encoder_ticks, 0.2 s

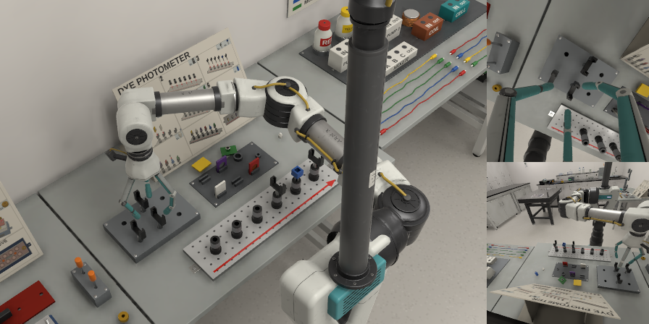R joints 102 9 -88 71 -86 95 -29, 576 94 128, -1 0 -100, 2 -100 0, 69, tips 0 -40 199, 35 20 200, -35 20 200. Torso joints 268. Base. Camera -328 556 1406, 51 -43 -75, -65 -76 0
3204,2154,1046,2850,1074,3125,1713,69,0,-40,199,35,20,200,-35,20,200,268,0,0,2048

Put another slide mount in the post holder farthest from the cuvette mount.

3203,2155,1045,2854,1070,3122,1715,66,0,-38,199,33,19,200,-33,19,200,268,0,0,2048
